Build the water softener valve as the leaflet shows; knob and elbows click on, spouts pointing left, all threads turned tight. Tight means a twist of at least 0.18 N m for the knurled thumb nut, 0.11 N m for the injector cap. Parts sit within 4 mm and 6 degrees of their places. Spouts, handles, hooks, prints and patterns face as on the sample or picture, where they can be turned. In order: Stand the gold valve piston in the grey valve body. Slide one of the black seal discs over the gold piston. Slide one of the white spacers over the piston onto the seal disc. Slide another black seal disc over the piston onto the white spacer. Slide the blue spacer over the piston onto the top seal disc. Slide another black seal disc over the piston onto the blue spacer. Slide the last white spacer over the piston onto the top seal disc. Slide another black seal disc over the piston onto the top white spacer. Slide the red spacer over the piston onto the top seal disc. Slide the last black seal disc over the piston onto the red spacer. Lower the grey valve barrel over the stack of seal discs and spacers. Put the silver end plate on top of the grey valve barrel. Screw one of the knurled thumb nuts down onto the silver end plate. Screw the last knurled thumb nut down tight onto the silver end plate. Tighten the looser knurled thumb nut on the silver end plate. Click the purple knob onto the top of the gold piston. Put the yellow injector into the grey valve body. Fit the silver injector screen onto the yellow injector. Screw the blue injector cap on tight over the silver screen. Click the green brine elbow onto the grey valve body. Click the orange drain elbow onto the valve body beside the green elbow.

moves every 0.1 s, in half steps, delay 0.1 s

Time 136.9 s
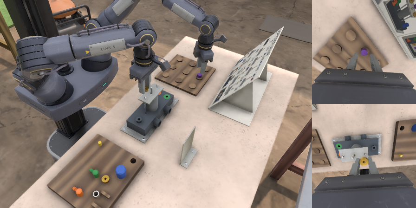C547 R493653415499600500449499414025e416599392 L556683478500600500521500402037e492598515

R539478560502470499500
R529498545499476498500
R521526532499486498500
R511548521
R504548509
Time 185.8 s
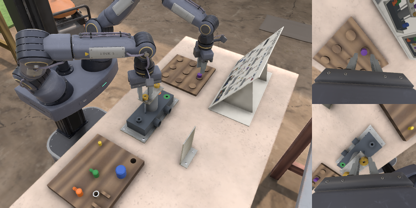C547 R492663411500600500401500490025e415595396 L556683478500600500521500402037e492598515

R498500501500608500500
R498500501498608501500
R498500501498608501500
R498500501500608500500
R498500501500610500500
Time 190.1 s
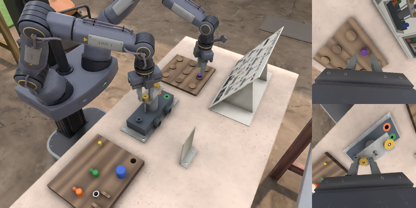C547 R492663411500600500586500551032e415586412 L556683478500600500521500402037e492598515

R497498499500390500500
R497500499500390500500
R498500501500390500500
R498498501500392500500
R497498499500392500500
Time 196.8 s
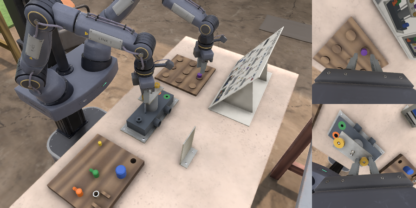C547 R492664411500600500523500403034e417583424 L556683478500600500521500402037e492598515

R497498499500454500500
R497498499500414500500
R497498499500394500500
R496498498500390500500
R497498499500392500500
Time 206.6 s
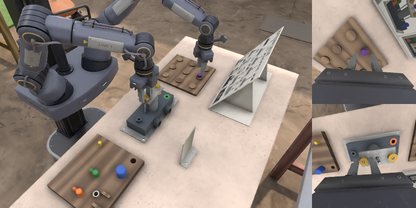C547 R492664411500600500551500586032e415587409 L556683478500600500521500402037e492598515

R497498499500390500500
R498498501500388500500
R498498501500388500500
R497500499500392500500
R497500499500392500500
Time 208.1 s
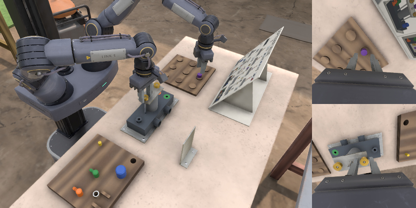C547 R492664411500600500444500417032e416599391 L556683478500600500521500402037e492598515

R498498501500398500500
R497498499500436500500
R497500499500476500500
R498500501500496500500
R498498501500500500482
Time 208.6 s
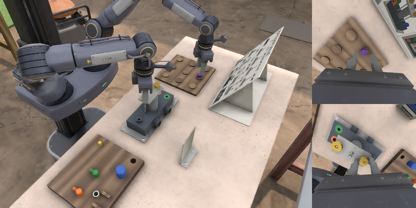C547 R492664411500600500509500400032e417603388 L556683478500600500521500402037e492598515

hold
hold
hold
hold
hold
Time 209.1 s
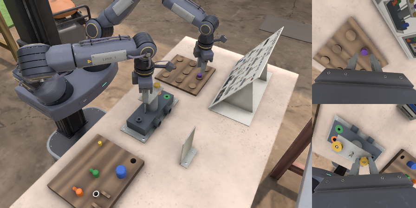C547 R492664411500600500509500400025e417603388 L556683478500600500521500402037e492598515

R498500501500508500500
R497500502500546500500
R497500502500586500500
R497500502500606500500e499488513
R497500502500608500500
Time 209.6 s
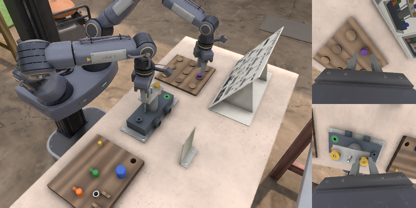C547 R492664411500600500467500406025e416601390 L556683478500600500521500402037e492598515

R497500502500610500500
R497500502500610500500
R497498502500610500500
R497498502499612498500
R498498501499608498500
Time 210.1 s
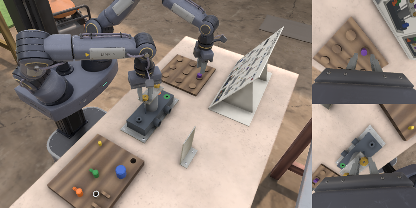C547 R492664411500600500402500479025e415596395 L556683478500600500521500402037e492598515

R499498503500610500500
R499498503500608500500
R499498503500608500500
R499498503500610500500e501492516
R499498503500608500500
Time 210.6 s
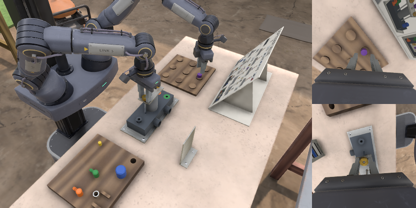C547 R491664411500600500431500572025e415592401 L556682478500600500521500402037e492598515

R499498503499610498500
R499498503499610498500
R499498503499610498500
R498498501500608500500
R498498501500610500500
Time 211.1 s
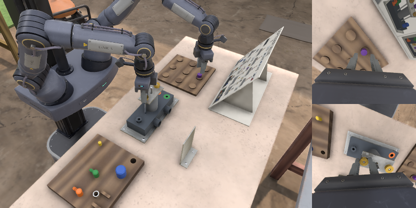C547 R491664411500600500526500596025e415589406 L556683478500600500521500402037e492598515

R500498500498610501500
R500498500498612501500
R500498500499608498500
R498498501497608499500
R498498501497608499500
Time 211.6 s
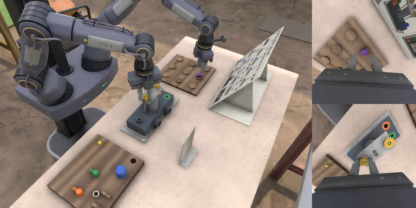C547 R491664411500600500598500518025e415586414 L556683478500600500521500402037e492598515

R498498501500610500500e505496518
R498498501500608500500
R498498501500610500500
R498498501500610500500
R498498501500610500500
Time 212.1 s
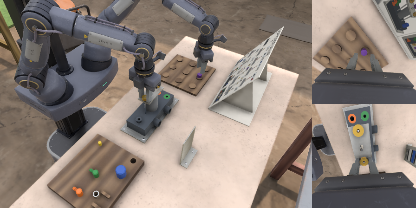C547 R492664411500600500573500432025e416584419 L556683478500600500521500402037e492598515

R498498501500602500500
R498498501500564500500
R498498501498524501500
hold
R496498500500502500500
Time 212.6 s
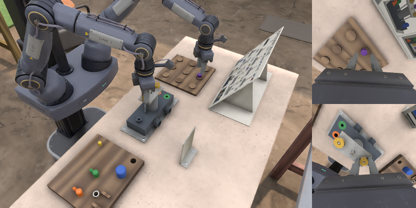C547 R492664411499600500524500403025e417584424 L556683478500600500521500402037e492598515

hold
R496498500499500498510
R497498502500500500507
R497498502500500500500
hold
hold
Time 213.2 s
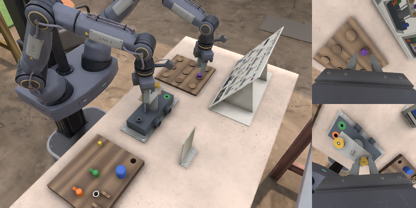C547 R492664411500600500523500403025e417584425 L556683478500600500521500402037e492598515

hold
hold
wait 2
R497480499
R498462501500496500500
R503454508500482500500
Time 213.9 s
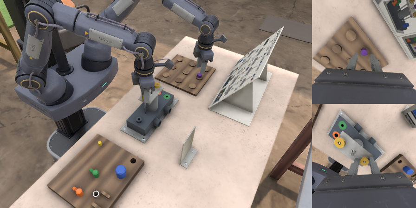C547 R492663411500600500523500403032e417583425 L556683478500600500521500402037e492598515

R506458513500462500503
R505472511500434500500
R503488508500412500500
R502496506500404500500
R502496506502402499503
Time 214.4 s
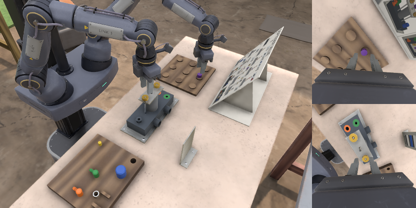C547 R493654414500600499564500423032e416583423 L556683478500600500521500402037e492598515

R502496506500402500500
R502496506500400500500
R503496508501400502500
R503496508501402502500
R505498511500402500500e506512477
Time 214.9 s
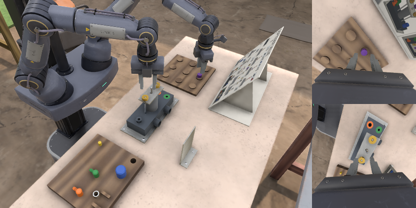C547 R494653416499600500600501505035e417585418 L556683478500600500521500402037e492598515

R505498511500402500500
R504498509500402500500
R504498509502402499500
R505498511502402499500
R505498511500400500500
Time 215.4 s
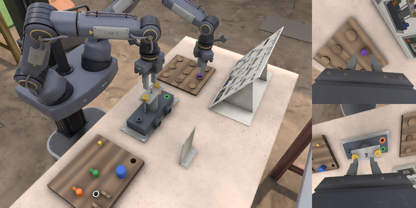C547 R496653418500600500556500583035e418587413 L556683478500600500521500402037e492598515

R505498511500400500500
R504498509500400500500
R504498509500400500500
R503498512500402500500
R504498509500402500500
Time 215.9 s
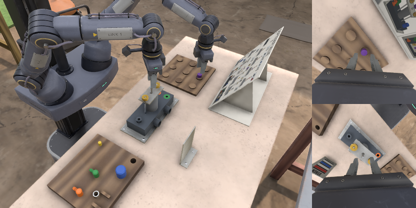C547 R498653421500600500467500594035e420590410 L556683478500600500521500402037e492598515

R504498509500400500500
R503498508500402500500
R503500508500400500500
R503500508500400500500
R503500508500400500500e512520482
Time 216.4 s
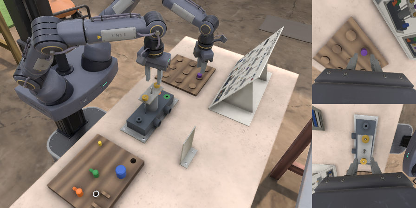C547 R500653424500600500402500521035e424595406 L556683478500600500521500402037e492598515

R502500506500402500500
R502500506500402500500
R502502506500404500500
R500502504500400500500
R500502504500406500500
